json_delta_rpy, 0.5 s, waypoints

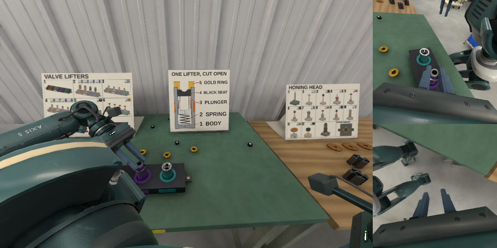R 289 -100 66, 0 1 -100, 99 -17 0, 30. L 183 327 90, 21 -80 -57, -97 -25 1, 19. Base. Head 42 33. Camera 96 60 382, 62 56 -55, 67 -74 0

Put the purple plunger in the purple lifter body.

{"right": {"position": {"x": 0.0, "y": -0.1, "z": 0.0}}, "left": {"position": {"x": 0.0, "y": 0.0, "z": -4.0}, "rotation": {"roll": 0.1, "pitch": 0.0, "yaw": 0.0}, "grip": 0.30}, "base": {"forward": -0.1, "left": -0.1, "turn_left": 0.0}}
